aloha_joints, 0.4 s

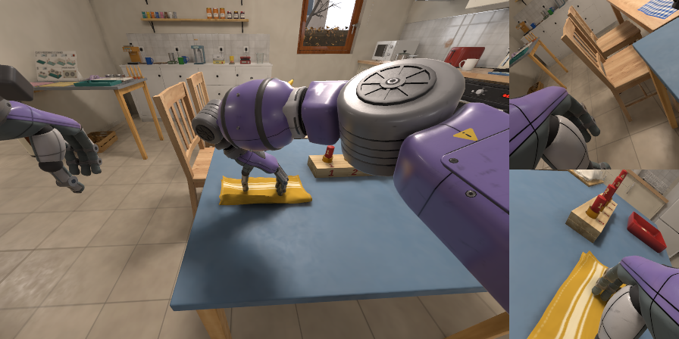R joints 144 -2 -115 61 -86 107 -35, 609 -44 15, 0 -1 -100, 1 -100 1, 76, tips 15 1 124, 21 92 125, 4 92 126, -13 93 122. L joints 142 73 -74 127 76 -95 62, 493 279 153, 0 0 -100, -98 -21 0, 36, tips 15 -21 124, 21 -72 125, 4 -72 125, -13 -73 122. Torso joints 201. Base. Camera 235 -4 336, 82 -4 -57, -5 -100 0
[2.481, 1.276, -1.288, 2.210, 1.331, -1.650, 1.086, 0.38, 0.015, -0.021, 0.124, 0.021, -0.072, 0.125, 0.004, -0.072, 0.125, -0.013, -0.073, 0.122, 2.508, -0.028, -2.014, 1.066, -1.494, 1.861, -0.603, 0.79, 0.015, 0.001, 0.124, 0.021, 0.092, 0.125, 0.004, 0.092, 0.126, -0.013, 0.093, 0.122, 0.201, 0.000, 0.000, 0.000]

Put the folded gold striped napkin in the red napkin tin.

[2.481, 1.276, -1.288, 2.209, 1.330, -1.650, 1.086, 0.38, 0.015, -0.021, 0.124, 0.021, -0.072, 0.125, 0.004, -0.072, 0.125, -0.012, -0.073, 0.122, 2.504, -0.028, -2.015, 1.066, -1.497, 1.857, -0.601, 0.60, 0.015, 0.013, 0.124, 0.021, 0.081, 0.125, 0.004, 0.081, 0.125, -0.013, 0.082, 0.122, 0.201, 0.000, 0.000, 0.000]
